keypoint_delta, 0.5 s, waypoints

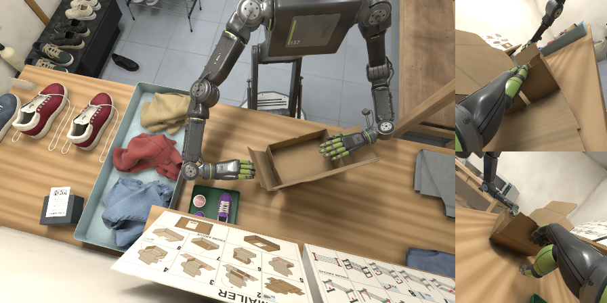R 54 985 282, 64 77 4, 77 -64 7, 59, tips 15 10 124, 21 84 125, 4 84 125, -13 85 122, -27 87 109. L 437 1061 402, -56 82 -10, 76 56 32, 27, tips 47 -106 74, 26 -144 97, 4 -153 102, -18 -145 97, -40 -122 86. Base. Camera 1078, -1 94 34, 100 1 0

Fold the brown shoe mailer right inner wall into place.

R568491506506498513506487527t500500500m500500500r500500500l500500500 L498510501507504507499501502t504504504i500501500m500500500r500500499l499503503 B500500500
